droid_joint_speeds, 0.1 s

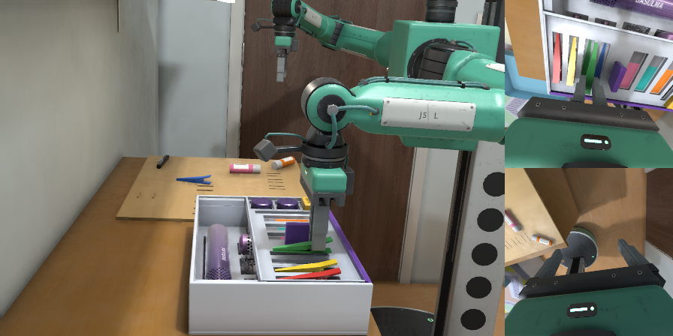R joints 97 57 -77 123 -77 103 -113, 458 -252 242, 0 0 -100, 0 -100 0, 110. L joints 98 109 -96 101 87 -92 4, 323 706 109, -1 1 -100, 20 -98 -1, 13. Torso joints 568. Base. Camera 338 1508 448, 11 -95 -28, -99 -12 5

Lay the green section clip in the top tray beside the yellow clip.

[0.00, 0.00, 0.00, 0.00, 0.00, 0.00, 0.00, 0.00, -0.12, -0.24, 0.00, -0.37, 0.08, -0.30, -0.05, 0.91, 0.000, 0.000, 0.000, 0.00]
